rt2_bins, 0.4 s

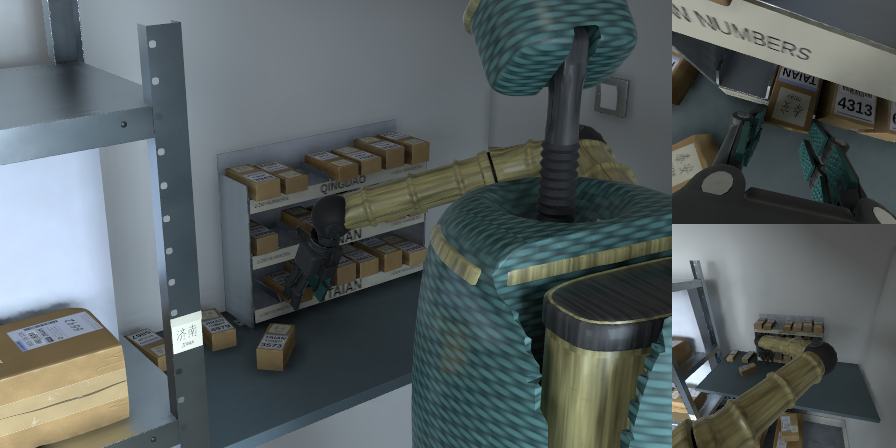R 898 -35 75, 45 9 -89, 18 -98 0, 53. Base. Camera -758 664 910, 85 -40 -35, -43 -90 -1

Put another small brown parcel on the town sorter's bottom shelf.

0 130 128 127 128 128 128 156 128 128 128
